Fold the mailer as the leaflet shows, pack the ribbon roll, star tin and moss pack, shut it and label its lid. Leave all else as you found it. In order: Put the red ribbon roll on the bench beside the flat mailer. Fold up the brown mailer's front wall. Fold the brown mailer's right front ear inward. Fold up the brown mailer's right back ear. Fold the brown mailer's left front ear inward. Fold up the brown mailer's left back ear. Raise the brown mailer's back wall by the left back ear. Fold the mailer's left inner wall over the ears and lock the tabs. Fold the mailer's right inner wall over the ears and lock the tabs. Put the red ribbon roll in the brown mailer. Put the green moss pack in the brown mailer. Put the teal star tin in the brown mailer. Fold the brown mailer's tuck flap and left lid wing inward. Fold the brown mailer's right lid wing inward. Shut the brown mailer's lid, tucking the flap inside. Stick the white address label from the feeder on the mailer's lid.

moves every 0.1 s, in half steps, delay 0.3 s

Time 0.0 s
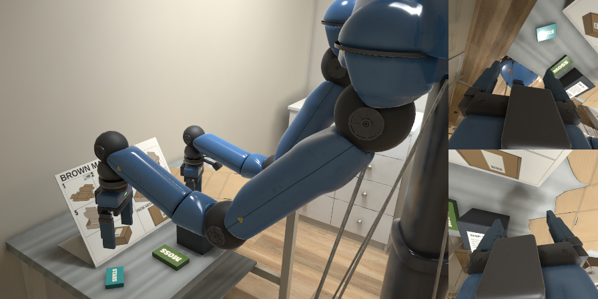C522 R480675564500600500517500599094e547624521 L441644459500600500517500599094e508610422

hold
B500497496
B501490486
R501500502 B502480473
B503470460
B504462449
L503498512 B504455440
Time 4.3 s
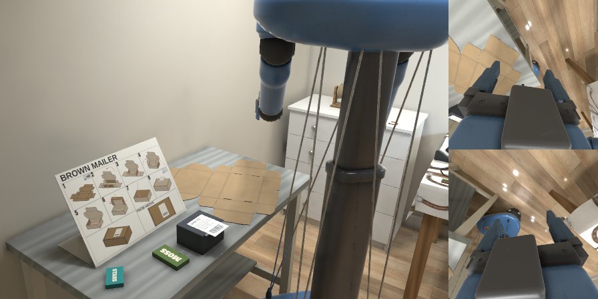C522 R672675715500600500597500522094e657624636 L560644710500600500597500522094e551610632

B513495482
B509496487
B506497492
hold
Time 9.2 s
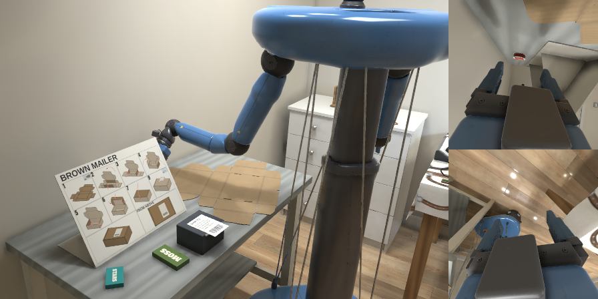C522 R689688718500600500599500513094e667638642 L423676614454559434582500442080e518638611

L451514442
L472508469
L492502489
hold
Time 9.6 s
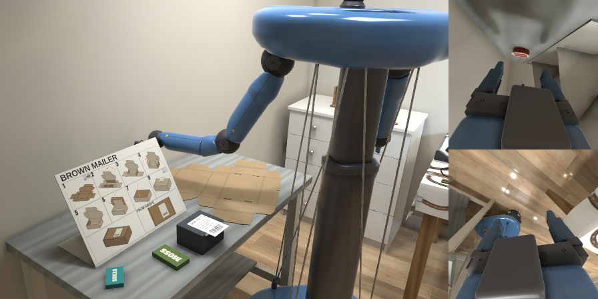C522 R689688718500600500599500513094e667638642 L408680595454555430583500445080e508635607

hold
hold
hold
L498500502
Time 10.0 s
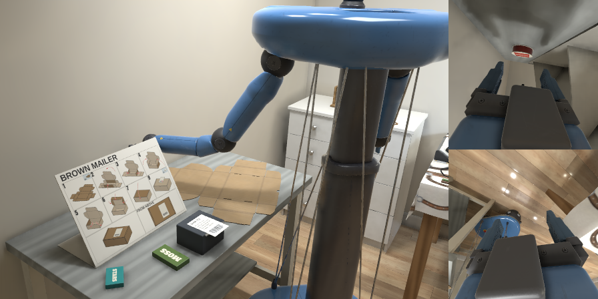C522 R689688718500600500599500513094e667638642 L405681591454555430583500445080e506634606

L499500504
hold
hold
hold
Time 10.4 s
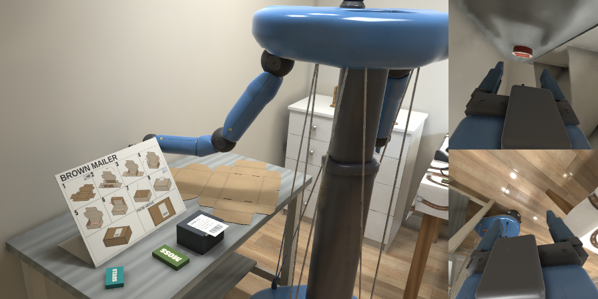C522 R689688718500600500599500513094e667638642 L404681591454555430583500445080e506634606

L492508491
L485518482
L479524475
L479528471
L477528472
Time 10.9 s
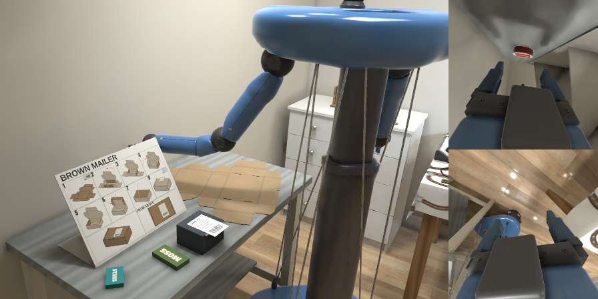C522 R689688718500600500599500513094e667638642 L404682591454555430583500445080e505633607

L479526475
L484520479
L487516482500500500500
L489512484
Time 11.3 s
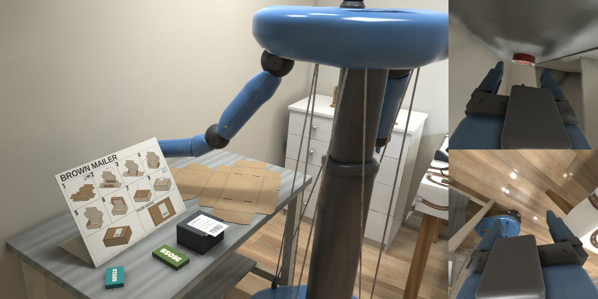C522 R689688718500600500599500513094e667638642 L399688585454555430583500445080e499630606

L492508487
hold
L500500498
hold
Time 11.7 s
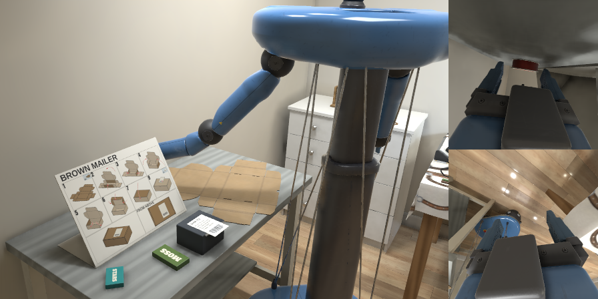C522 R689688718500600500599500513094e667638642 L396692581454555430584500445080e493625605

hold
L500500498500500500473
L498500498
L497500496
hold
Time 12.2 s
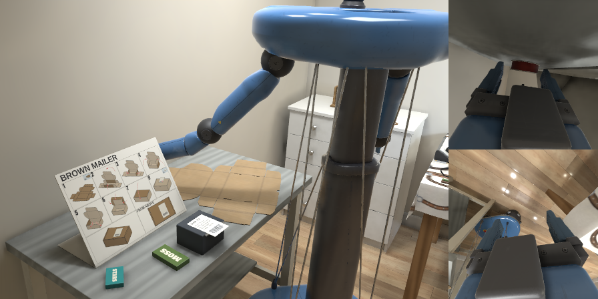C522 R689688718500600500599500513094e667638642 L395693580454555430584500445080e492625605

L500500498
hold
hold
hold
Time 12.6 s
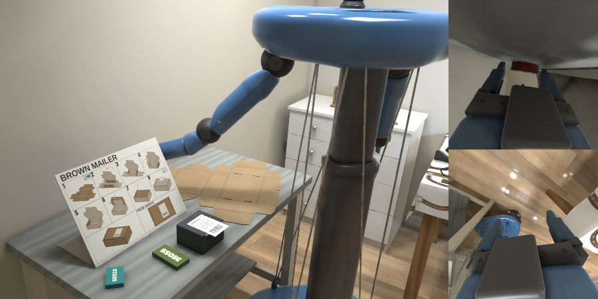C522 R689688718500600500599500513094e667638642 L395693580454555430584500445066e491624605

L500498500500500500495
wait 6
L502500498
hold
hold
hold
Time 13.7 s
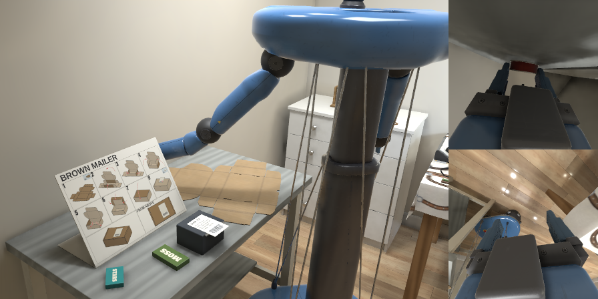C522 R689688718500600500599500513094e667638642 L395693580454555430584500445057e491624605

L506484509
L511468518
L521460529
L532458543
L548470564498502500500
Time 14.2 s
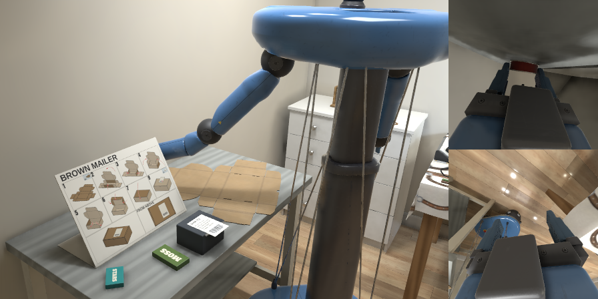C522 R689688718500600500599500513094e667638642 L395691580454555430584500445057e493626604

L560482585498504500500
L566490594500504500500
L566492594500504500500
L568492593500506500500
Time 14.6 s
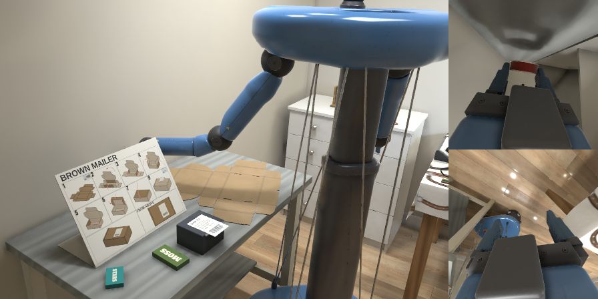C522 R689688718500600500599500513094e667638642 L403683590453555431583500444057e504633606

L570494593500506500500
L572496593500510500500
L572496593500514500500
L576498594500518500500
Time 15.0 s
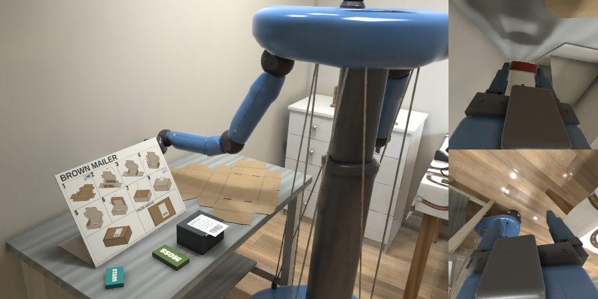C522 R689688718500600500599500513094e667638642 L417681611450554433581500441057e515637611

L578500595500522500500
L580502595500526500500
L582504595500528500500
L584504594500528500500
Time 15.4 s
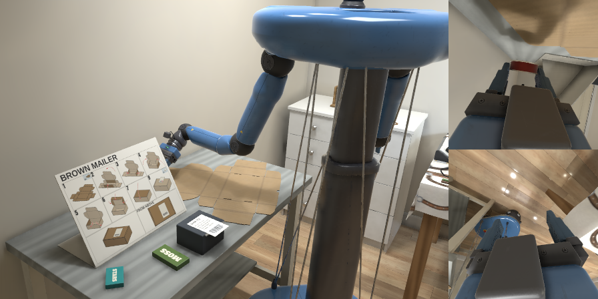C522 R689688718500600500599500513094e667638642 L434680631443554438574500433057e525640613

L584504594500528500500
L583504597500528498500
L583504597500530498500
L585504596500530500500
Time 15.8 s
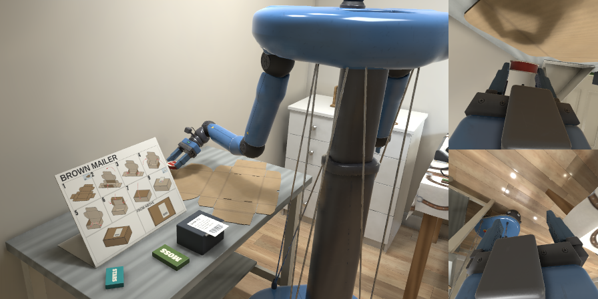C522 R689688718500600500599500513094e667638642 L452681652432554451559500419057e535642614

L585504596500528500500
L585504596500528500500
L585504598502530500500
L585504598502530500500
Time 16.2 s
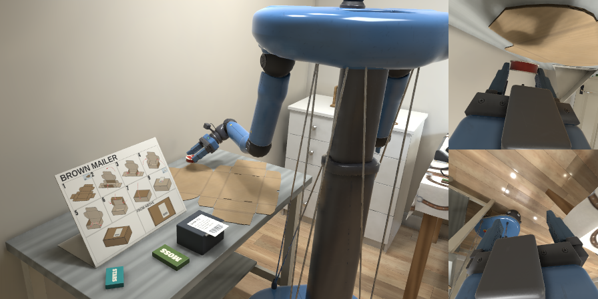C522 R689688718500600500599500513094e667638642 L471681673423554467540500408057e541642617

L585504596500530498500
L577514586500528498500
L562526570502524500500
L534538541502516500500
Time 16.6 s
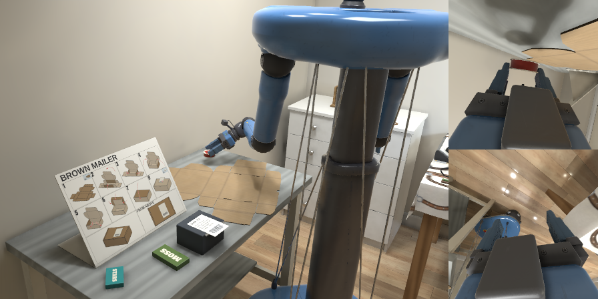C522 R689688718500600500599500513094e667638642 L489682694417554484519500402057e546640624

L511542514500510498500
L500534502
L500522500
L500510500
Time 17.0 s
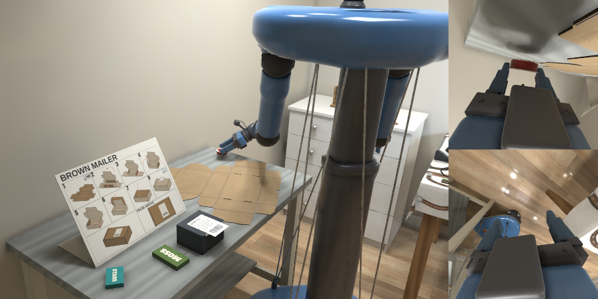C522 R689688718500600500599500513094e667638642 L503687709416554498502500400057e550636632

hold
L500506498500500500500
hold
L500500500
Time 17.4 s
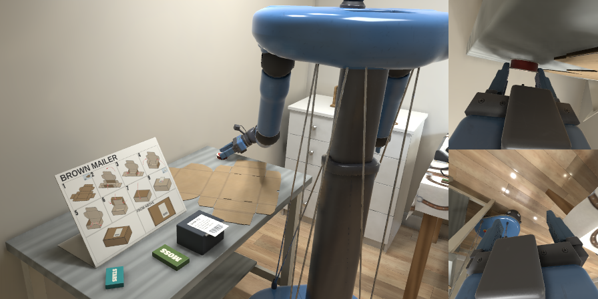C522 R689688718500600500599500513094e666638642 L503692709416554500500500400057e550636633

hold
hold
hold
R483496487502490500460 L500500500500500500510
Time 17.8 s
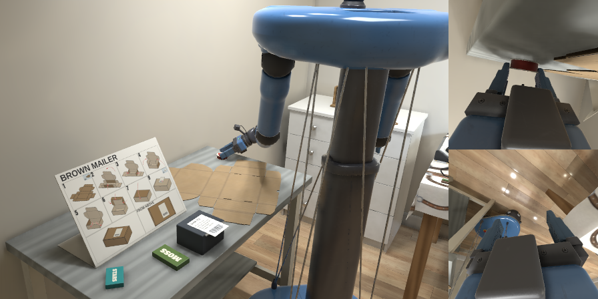C522 R689688718500600500599500513094e667638642 L503692709416554500500500400057e550636633

R463492474504480499460 L498500500500500500509
R445488465504472497460
R436486461504468497500 L502498498
R433486457504466499500 L512480498
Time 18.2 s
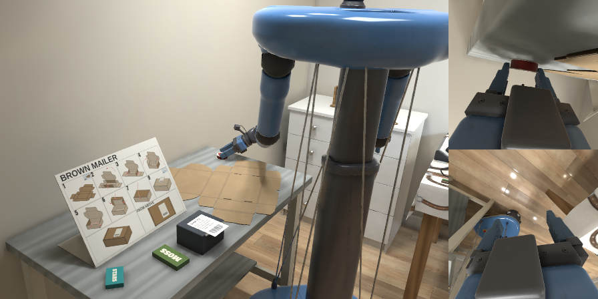C522 R687688717500600501599500516094e666638640 L503692709416554500500500400057e550636633

R433488457504466499460 L524460500
R435488457504466499460 L531450501504498497500
R435488457504466499460 L534452498507492493500
R433486457504466497460 L544466494517474483500
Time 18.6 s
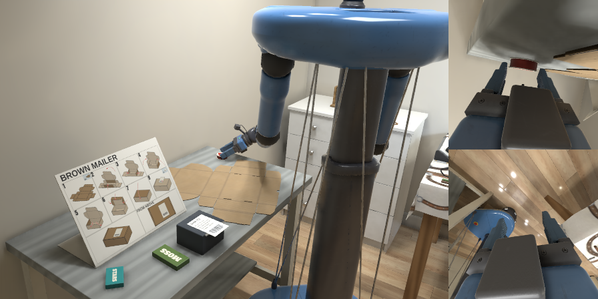C522 R674685709501600504592497538070e660643629 L504690709416554500500500400066e550636632

R431486458504464497460 L555480492531456470500
R432488460504464499500 L562490493536446463500
R433488457506466499500 L564494492538444463500
R433486457506466499500 L564494492538444463500
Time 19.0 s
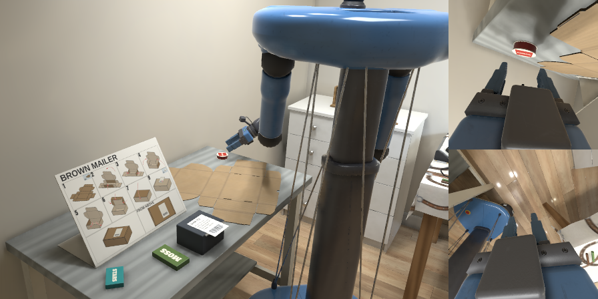C522 R659682699502600508579494561025e656645618 L512681709420560497509507401066e552637631

R433486457504466499500 L566494492538444461500
R433486457504466499500 L566492494535442459500
R431488458504466499500 L568490494531440458500
R431488458504464499500 L572486495529440458500
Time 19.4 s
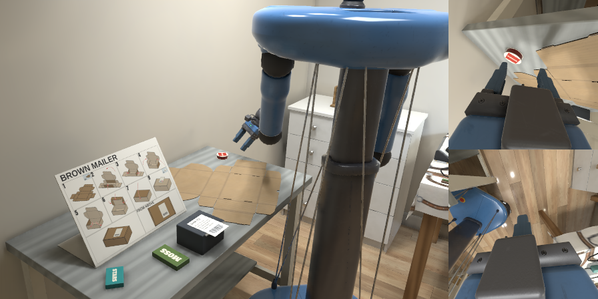C522 R644679690501599512560490579000e655646608 L526679707443582489552525418066e552636634

R431488458504464499500 L574482495529440456500
R434486459504466499500 L576478492524440455500
R433486457504466499500 L578474492518440454500
R431486458504466499500 L580472493516440454500
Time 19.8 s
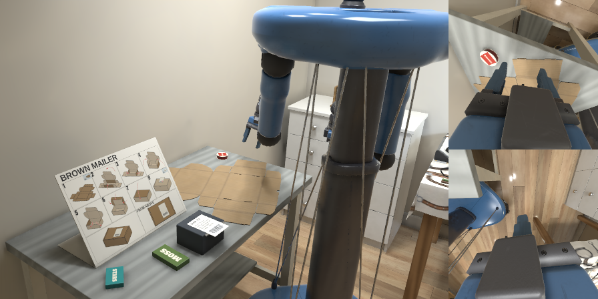C522 R629676680498599516536486592000e657646601 L541677706476597494588519456066e551637631

R432486460504466499500 L578470494516440454500
R441488464504470499500 L566472496515448459500
R454492472502478500500 L552478497512460467500
R475496484502488500500 L530488499507476480500
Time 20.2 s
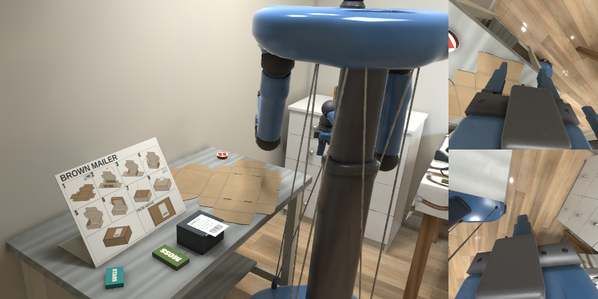C522 R614673671495598518511482598000e660646600 L558671704509599506600491500066e550640625

R493498495500496500500
hold
hold
hold
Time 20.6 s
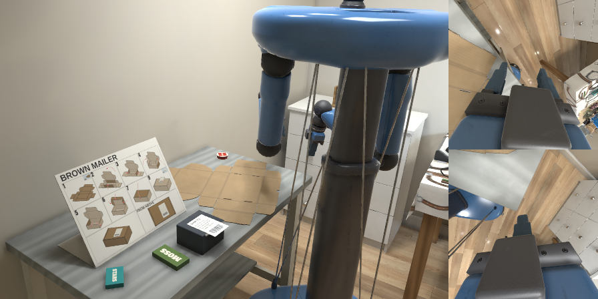C522 R604671665493598520494479598000e660646601 L570666703528594520590467527066e550642618

hold
L500500498
L499500496
hold
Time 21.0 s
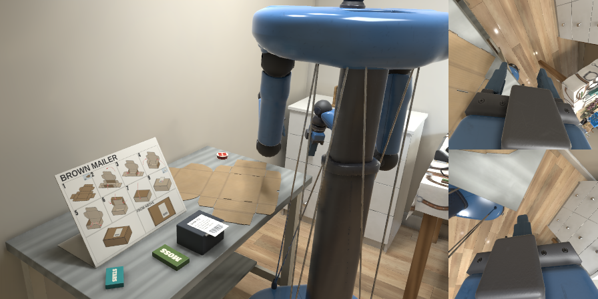C522 R604671665493598520494480598000e660646601 L570666704529594521590466528066e550642618

hold
hold
B500499502
B499498509
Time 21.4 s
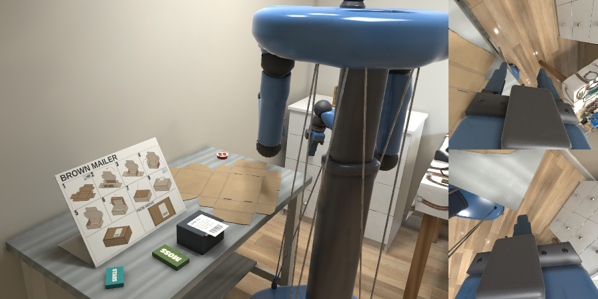C522 R604671665493598520494480598000e660646601 L570667703529594521590466528066e550642617

B498495518
B498492527
B497489536
B497487544
B496485552
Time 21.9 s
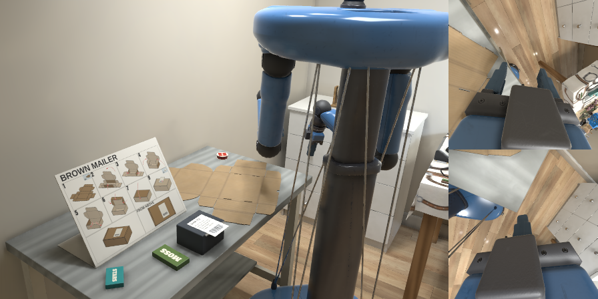C522 R603671665493598519491480598000e660646602 L567667702528594521589466530066e550642615

B496483558
B496482564
B496480570
B495479574
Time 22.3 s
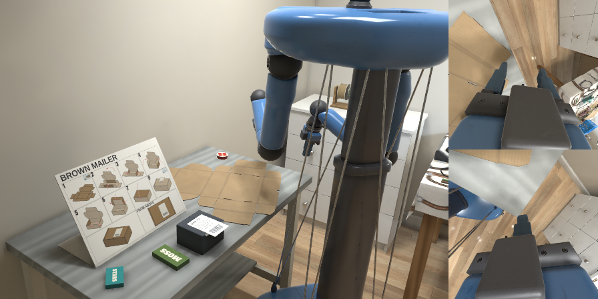C522 R597671663490598518478480596000e662646609 L557666695525594525584466542066e551642607

R500500500 B494478577
B495477578
B495477580
B495477579
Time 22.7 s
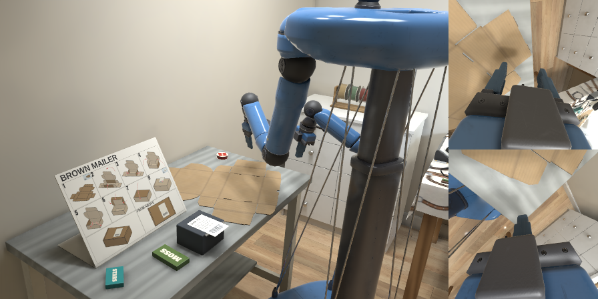C522 R588671659487598516458480589000e663646620 L542667682519594530574466559066e555642595

B495478578
B495478575
B495479572
B495481567
